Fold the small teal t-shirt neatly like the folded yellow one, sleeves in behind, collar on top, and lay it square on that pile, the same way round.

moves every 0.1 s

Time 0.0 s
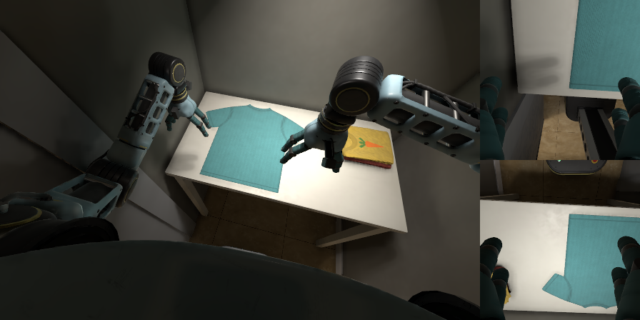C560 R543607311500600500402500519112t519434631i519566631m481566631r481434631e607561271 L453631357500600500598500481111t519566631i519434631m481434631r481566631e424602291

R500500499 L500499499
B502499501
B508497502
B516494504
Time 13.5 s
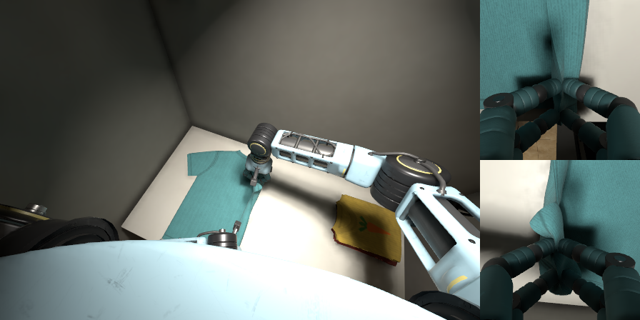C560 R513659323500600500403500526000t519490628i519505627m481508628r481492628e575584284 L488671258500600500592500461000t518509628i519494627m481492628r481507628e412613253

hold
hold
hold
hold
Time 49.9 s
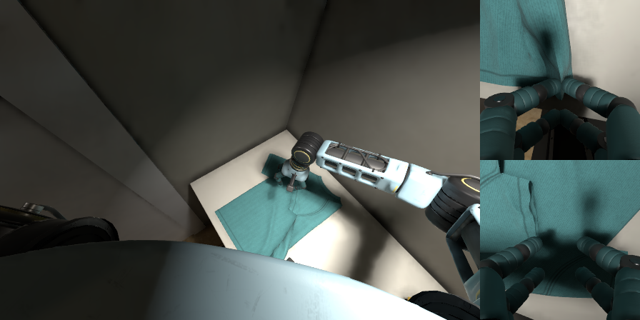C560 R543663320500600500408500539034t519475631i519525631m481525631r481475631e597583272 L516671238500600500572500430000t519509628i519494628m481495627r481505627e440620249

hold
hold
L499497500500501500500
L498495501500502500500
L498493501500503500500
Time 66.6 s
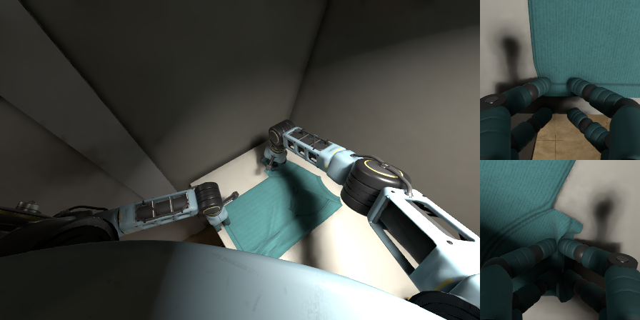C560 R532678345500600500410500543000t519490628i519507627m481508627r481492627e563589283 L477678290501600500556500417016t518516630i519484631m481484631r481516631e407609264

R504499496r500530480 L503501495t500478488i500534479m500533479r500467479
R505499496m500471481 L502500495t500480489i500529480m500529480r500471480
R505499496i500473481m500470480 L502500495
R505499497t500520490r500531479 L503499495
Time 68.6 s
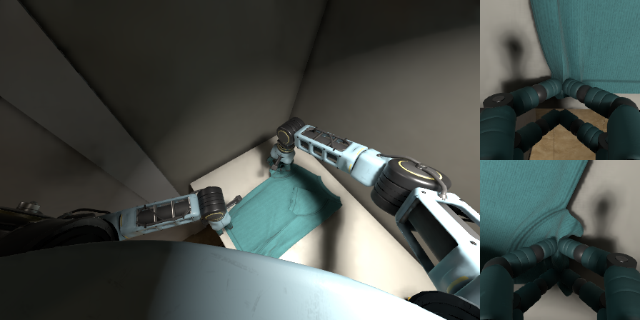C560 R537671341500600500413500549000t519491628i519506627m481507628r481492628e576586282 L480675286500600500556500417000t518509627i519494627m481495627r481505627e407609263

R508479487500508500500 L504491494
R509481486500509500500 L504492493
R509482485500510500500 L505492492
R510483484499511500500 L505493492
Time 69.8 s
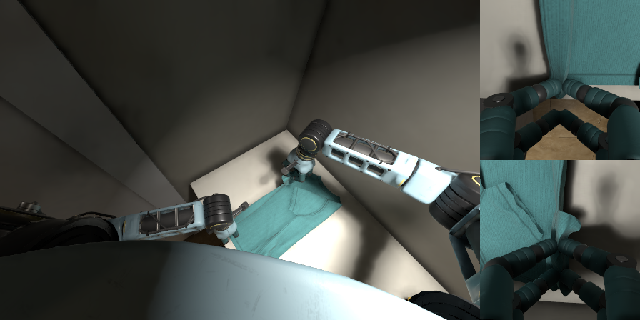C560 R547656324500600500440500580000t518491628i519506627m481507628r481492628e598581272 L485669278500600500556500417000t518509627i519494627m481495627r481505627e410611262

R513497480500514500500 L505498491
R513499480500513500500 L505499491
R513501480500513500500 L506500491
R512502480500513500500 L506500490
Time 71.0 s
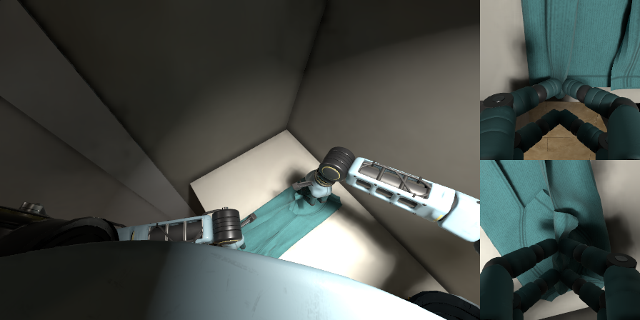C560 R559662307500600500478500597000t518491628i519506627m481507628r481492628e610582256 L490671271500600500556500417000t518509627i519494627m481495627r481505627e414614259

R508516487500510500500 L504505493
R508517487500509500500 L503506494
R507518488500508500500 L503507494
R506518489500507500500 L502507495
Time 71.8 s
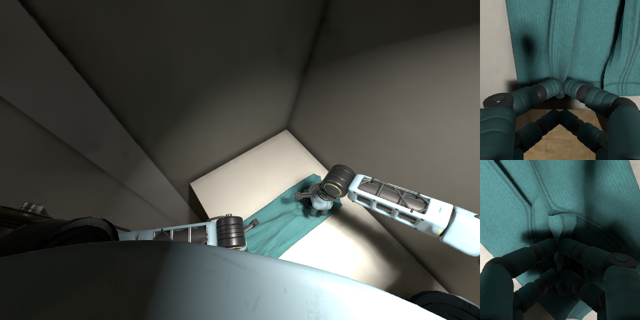C560 R563674300500600500494500600000t518491628i519506627m481507628r481492628e611584251 L492675268500600500556500417000t518509627i519494627m481495627r481505627e416615257

hold
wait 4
R498500500
hold
hold
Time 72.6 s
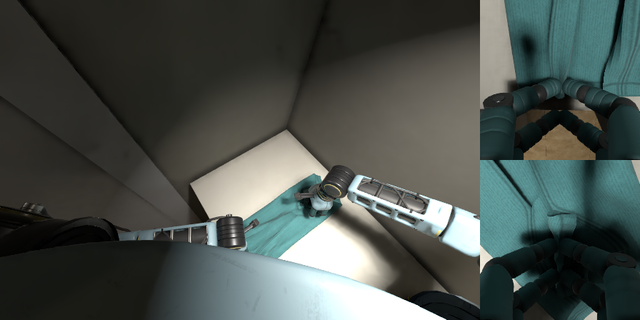C560 R563674300500600500494500600000t518491628i519506627m481507628r481492628e611585251 L492675267500600500556500417000t518509627i519494627m481495627r481505627e416615257

hold
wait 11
R499499502
R499499504i500472481m500470479r500531478 Lt500484493i500523487m500522487r500478487
Rt500514493i500479488m500477486r500524486 L499499500498500499500t500495499i500507497m500506497r500494497
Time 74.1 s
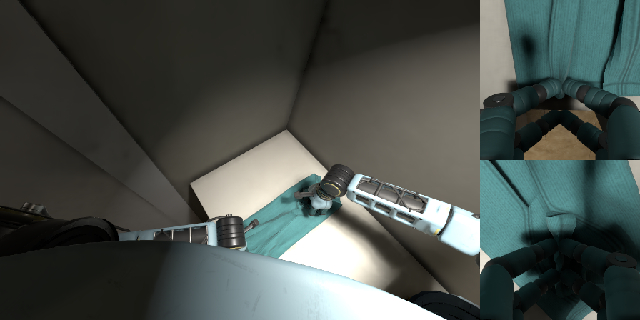C560 R563674301500600500494500600000t518491628i519506627m481507628r481492628e610585252 L492675267500600500556500417000t518509628i519494627m481495627r481505627e416615257

Rt500502500i500496499m500494498r500506497 L499499500496500497500t500506503i500492504m500491504r500510504
R499500499t500493503i500509504m500507503r500493503 L498499501495500496500t500509503i500488504m500488504r500513504
Rt501490503i500513504m500512503r500489503 L498499501495500496500t500512503i500485504m500487504r500513504
Rt501489503i500515504m500513503r500487503 L498499501494500496500t500507501i500490502m500491502r500509502
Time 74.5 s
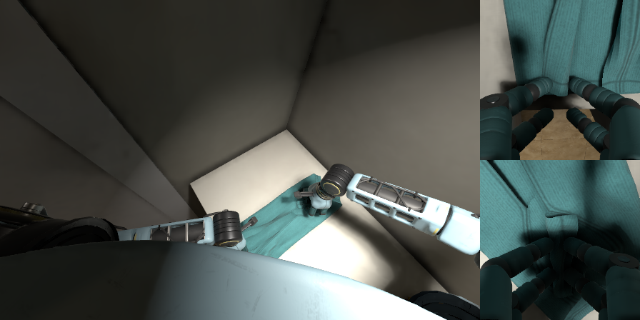C560 R563674301500600500495500600013t518484631i519514630m481514630r481486631e610585252 L492675268504600494555493417019t518519631i519483631m481484631r481516631e415614257

Rt500493501i500510502 L498498501494500496500t500504500m500494500r500506500e493496506
R500499498t500497500i500505500r500495500 L498498501494500496500i500498500m500497500r500503500
Rt500498500i500503500m500503500r500497500 L499499501494500496500t500502500i500498500m500497500r500503500
L498499501494500496500
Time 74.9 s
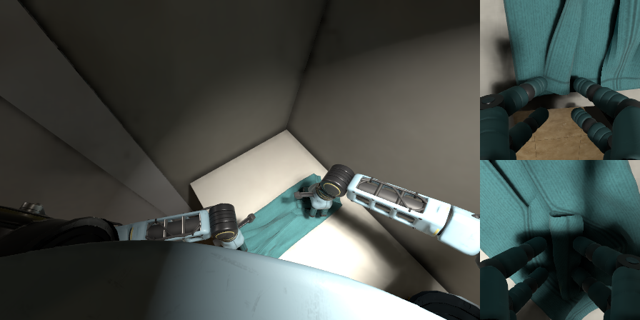C560 R563674301500600500494500600026t519479631i519521631m481521631r481479631e610585252 L492675268508599487555484418026t518521631i519479631m481480631r481521631e413613259

R499500498 L499499501494500496500m500498500
R499500496m500501500 L500499499
R500500494 L501500497
R500500493 L502500494
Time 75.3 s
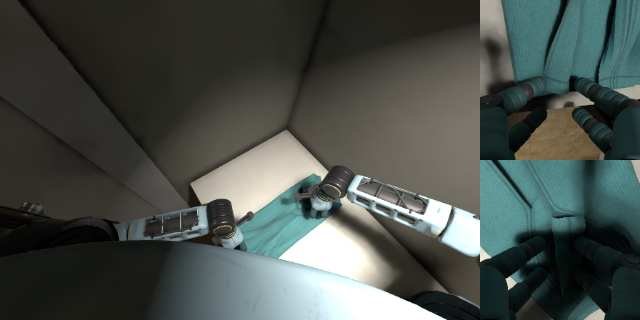C560 R563674300500600500494500600027t519478631i519522631m481522631r481478631e611585251 L492675268511598483554479419027t518522631i519478631m481478631r481521631e412613259

R500500493 L503500493
R500499492 L503500494
R500499492 L503500494
R500499492 L503500495
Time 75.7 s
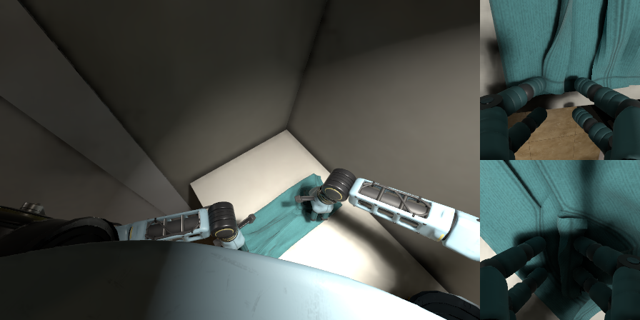C560 R563674298500600500495500600027t519478631i519522631m481522631r481478631e611584250 L493675266511598483554479419027t518522631i519478631m481478631r481521631e412613258

R500500493 L503500494
R500500493 L503500494
R500500493 L502500494
R500499492 L502500494
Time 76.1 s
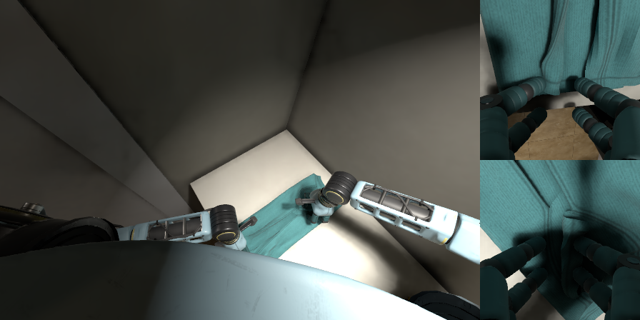C560 R564675296500600500494500600027t519478631i519522631m481522631r481478631e612584249 L494675264511598483555479419027t518522631i519478631m481478631r481521631e413614258

R500499492 L503500494
R499500492 L503499494
R499500492 L503499494
R499500493 L503499494
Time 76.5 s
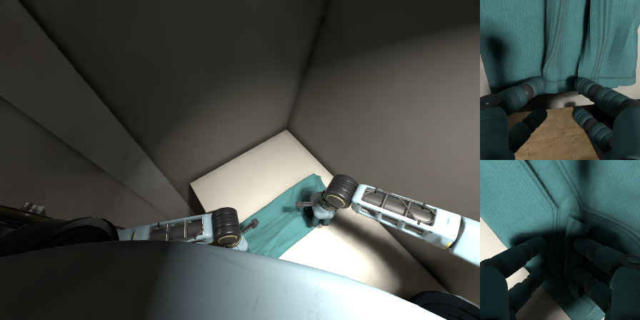C560 R564675293500600500494500600027t519478631i519522631m481522631r481478631e613584247 L495675263511598483554479419027t518522631i519478631m481478631r481521631e414614257

R500499493 L503500495
hold
L500500498
hold
R499500499
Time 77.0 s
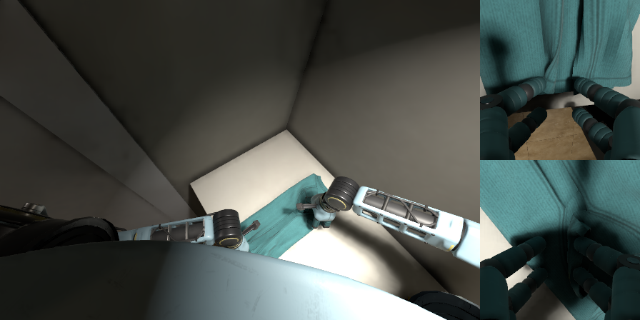C560 R564675292500600500495500600027t519478631i519522631m481522631r481478631e613584246 L496675262511598483554479419027t518522631i519478631m481478631r481521631e415614256

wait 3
R499499497 L501500497
R500499495 L502500496
R500500493 L502500495
R500500493 L502500494
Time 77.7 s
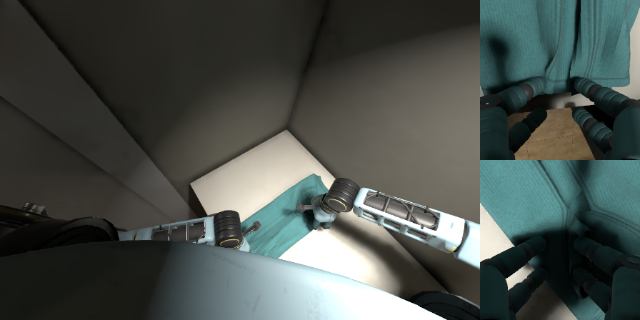C560 R564674291500600500494500600027t519478631i519522631m481522631r481478631e614583246 L497675261511598483555479419027t518522631i519478631m481478631r481521631e415615256

R500500493 L503500494
R500500493 L503500494
R500500493 L503499494
R499500493 L503499494
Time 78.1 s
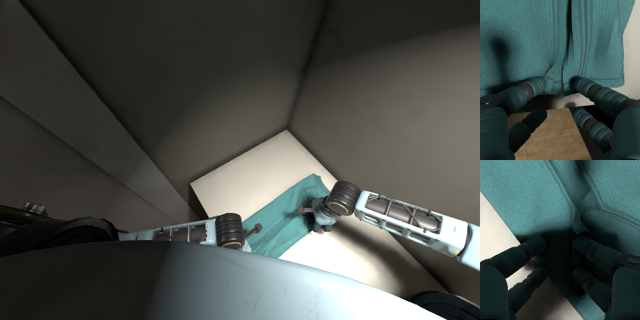C560 R564675289500600500495500600027t519478631i519522631m481522631r481478631e614583244 L498675259511598483554479419027t518522631i519478631m481478631r481521631e416615255

R499500493 L503500494
R499500493 L502500494
R500500493 L502500495
R500499493 L502499495
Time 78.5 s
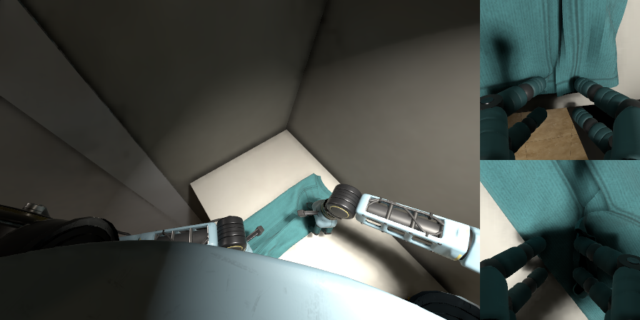C560 R564675287500600500494500600027t519478631i519522631m481522631r481478631e615583243 L499675258511598483554479419027t518522631i519478631m481478631r481521631e417615255

R500494494 L503495495
R500489495 L503490496
R499485496 L503486496
R499483496 L502484497
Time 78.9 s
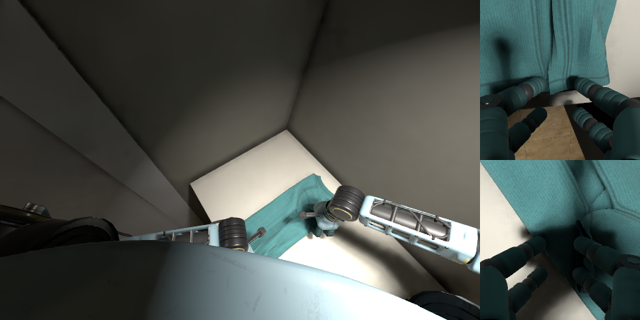C560 R564672285500600500494500600027t519478631i519522631m481522631r481478631e616581242 L500672256511598483555479419027t518522631i519478631m481478631r481521631e418616254

R499483496 L502484497
R499483496 L502484497
R499483496 L502485497
R500484496 L502486497
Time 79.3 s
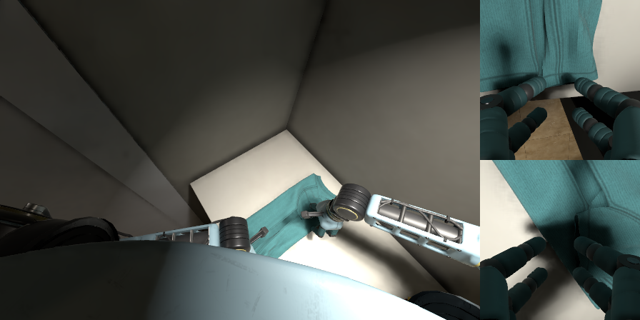C560 R564667284500600500495500600027t519478631i519522631m481522631r481478631e618579240 L501667256511598483555479419027t518522631i519478631m481478631r481521631e419616254

R499488497 L501490497
L500494498
Le500499504
hold
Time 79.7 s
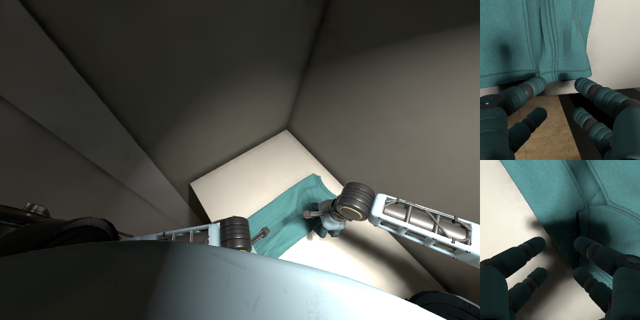C560 R564664283500600500495500600027t519478631i519522631m481522631r481478631e618577240 L501664255511598483554479419027t518522631i519478631m481478631r481521631e419616254

hold
hold
R499498500501494500500t500503499i500496499m500496499r500504499 L504502503501500500500t500503500i500497500m500497500r500503500
R499496501501487500500t500509497i500487496m500487496r500513496 L508504507502500501500t500505500i500494500m500495500r500506500
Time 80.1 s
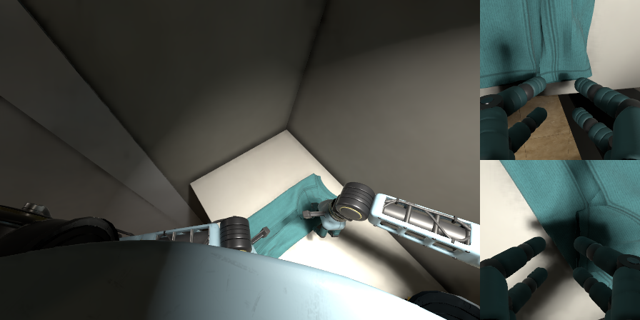C560 R564664283500600500493500600027t519479631i519522631m481522631r481479631e618577240 L501665255511598483554480419028t518522631i519478631m481478631r481522631e420616255

R499495503500481500500t500504499i500494499m500494499r500506499 L511505511503500502500m500495500
R499495503500479499500t500509497i500486495m500486495r500514495e500496507 L512506513504500503500t500505500i500495500m500495500r500506500
R498496503500479499500t500498502i500504502m500504502r500496502 L512506513504500502500t500504500i500496500m500496500
R498496502500479500500 L512506512504500502500t500505500i500495500m500494500r500505500
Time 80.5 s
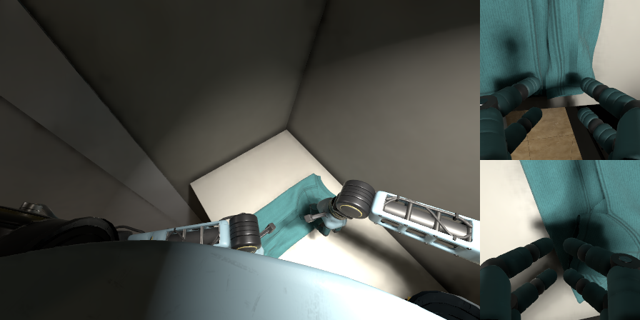C560 R564662285500600500471500596007t519487629i519510628m481510628r481490628e618576241 L505667259508599486555484418040t518528631i519472631m481472631r481528631e425618257

R498495502500479500500t500495502 L512506512504500502500r500504500
R498495502500479500500 L512506512504500502500t500505500i500494500m500494500r500506500
R498495502500479500500 L511506512504500502500t500504500
R497495503500479500500 L512505512504500502500t500505500i500494500m500495500r500506500
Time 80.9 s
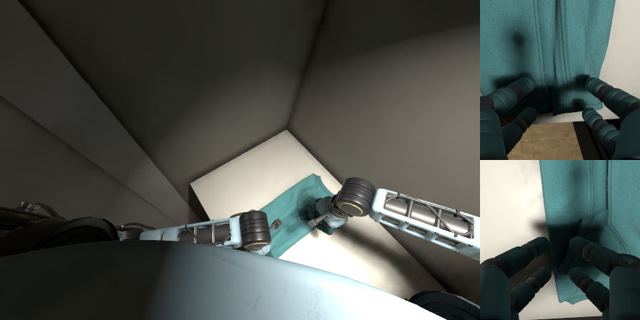C560 R564661285500600500451500587019t519482631i519518631m481518631r481483631e618575242 L509668263506599490555488417049t518533631i519467631m481467631r481533631e431618259

R497495503500479500500 L512506512504500502500t500504500m500496500
R498495503500479500500 L512506512505500502500t500505500i500494500m500494500r500505500
R498495503500479500500 L511506512505500502500t500504500r500504500
R498495503500479500500 L511506512504500502500t500505500i500495500m500494500r500506500
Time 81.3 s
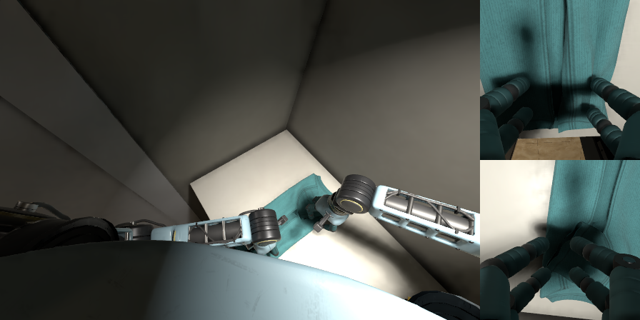C560 R563659287500600500429500571020t519482631i519518631m481518631r481482631e618575243 L514671268503600496555495417061t518539631i519461631m481461631r481538631e436619260

R497496502500479500500 L512505513504500502500t500504500i500496500
R498496502500479500500 L511505512504500502500
R498495503500479500500 L508505508
R498495503500479500500 L504505504
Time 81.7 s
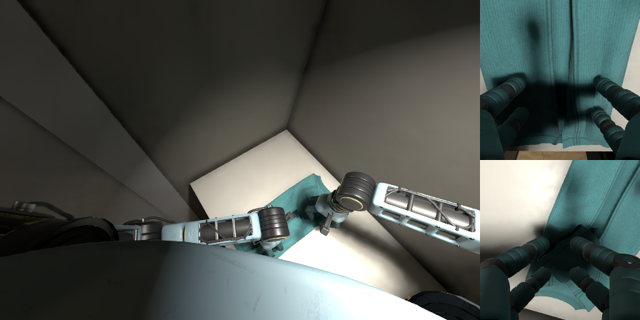C560 R563658288500600500414500552020t519482631i519518631m481518631r481482631e618574244 L518673272500600500556499417068t518543631i519458631m481458631r481543631e442619262

R497495502500479500500 L500506501
R497495502500478499500 L499507500
R497495503500478499500 L498508499500500500500
R498495503500479500500e500495506 L499508499
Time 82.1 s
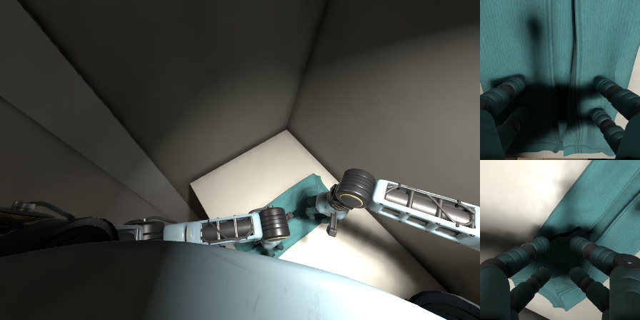C560 R562657289500600500405500532020t519482631i519518631m481518631r481482631e618574246 L518675273500600500556500417069t518543631i519458631m481457631r481543631e442619262

R498496503500479500500 L499507499
R499495502500479500500 L499506499
R498495502500479500500 L498504498
R498495502500479500500 L496502497
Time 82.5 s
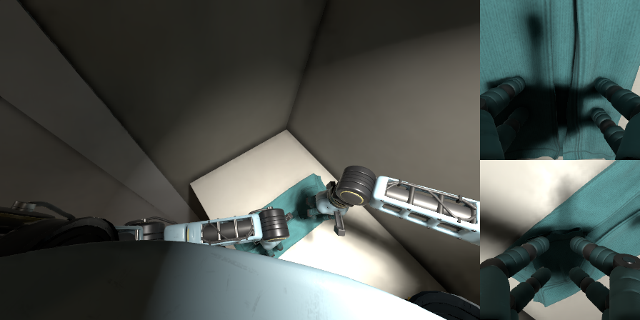C560 R562655290500600500400500504020t519482631i519518631m481518631r481482631e618572247 L518677273500600500556500417069t518543631i519457631m481457631r481543631e442619262

R498496503500479500500 L494501496t501501500
R498495503500479500500 L492501496
R498495503500479500500 L491501495
R497495502500479500500 L490501494i500500499e492499501
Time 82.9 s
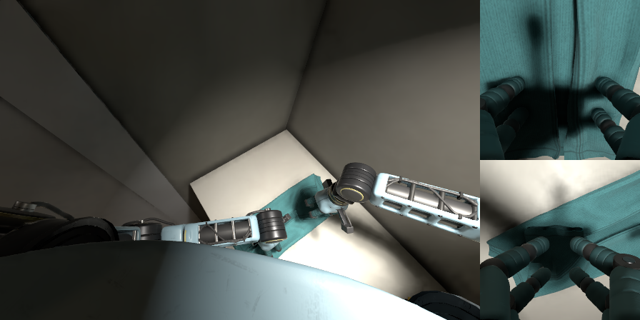C560 R561654291500600500402500480020t519482631i519518631m481518631r481482631e618571248 L516677272500600500555500417070t519543631i519457631m481457631r481543631e440619261

R497495502500479500500 L490501493
R498495503501479500500 L490501493
R498495503501479500500 L489501492t499500500i500499500
R498495503500479500500 L489501492
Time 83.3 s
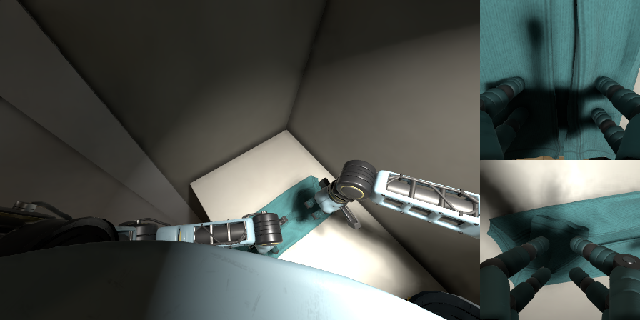C560 R561653292500600500410500457020t519482631i519518631m481518631r481482631e618570249 L514677270500600500556500417070t519543631i519457631m481457631r481543631e437619261

R497495502500479500500 L489501492
R497495502500479499500 L489501493
R497496503500479499500 L490501493
R498496503500479500500 L490501493
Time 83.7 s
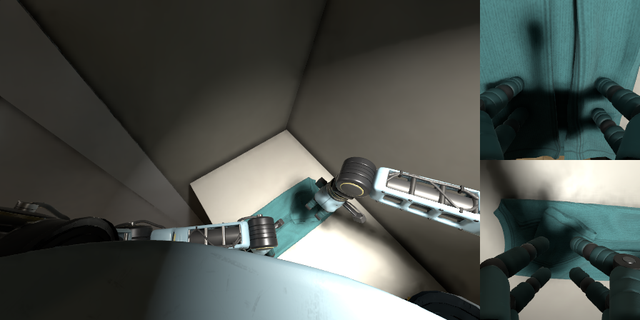C560 R561651293500600500423500436020t519482631i519518631m481518631r481482631e618570250 L511677268500600500556500417071t518543631i519456631m481457631r481543631e434619260

R498496503500479500500 L490501494t500499500
R498495502500479500500 L491501494
R498495502500479500500 L492501495i500501501
R498495502500480500500 L493501495
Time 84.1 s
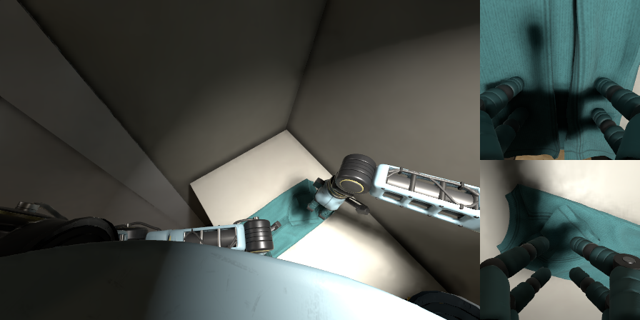C560 R560650294500600500441500419020t519482631i519518631m481518631r481482631e617569251 L508677266500600500556500417070t518543631i519456631m481457631r481543631e432619259

R498496502500486500500
hold
R499499500
hold
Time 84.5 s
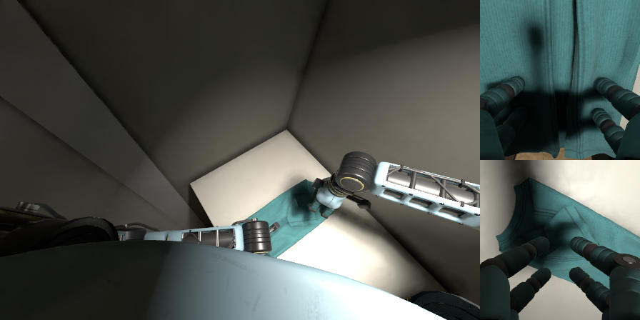C560 R560649295500600500451500413020t519482631i519518631m481518631r481482631e617569252 L508677266500600500556500417069t518543631i519457631m481457631r481543631e431619258

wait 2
L497501498
L495501497
L494501496t500501500i500500499
L494500496t500499500r500499500
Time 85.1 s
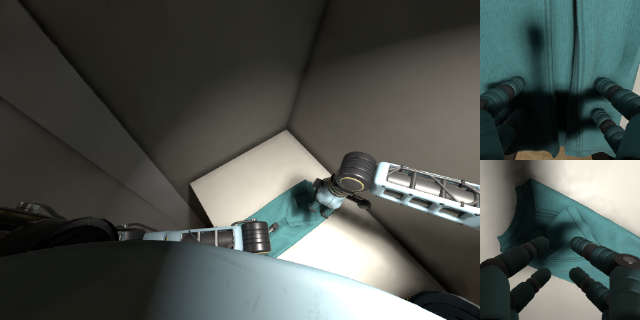C560 R560649295500600500451500413020t519482631i519518631m481518631r481482631e617569252 L507677265500600500556500417069t518543631i519457631m481457631r481543631e430618258

L496496497t500494500i500507500m500508500r500492500
L497490498t500488499i500517499m500518499r500482499
L500487502500503500500t500478496i500532494m500533493r500467493
L502486506500507500500t500468491i500545483m500545483r500455483
